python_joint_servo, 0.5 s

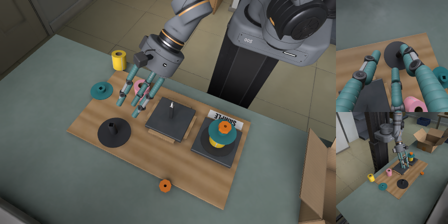R joints -20 76 26 137 -38 -29 149, 516 -253 181, 56 -30 -77, 33 -78 54, 46. Torso joints 743. Camera 774 -25 687, -48 -21 -85, -44 90 3
arm.servo_j([-0.342, 1.332, 0.456, 2.387, -0.660, -0.514, 2.599])
arm.gripper.move(0.046)
torso.move(0.743)

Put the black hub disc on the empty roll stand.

arm.servo_j([-0.145, 1.275, 0.746, 2.288, -0.609, -0.728, 2.919])
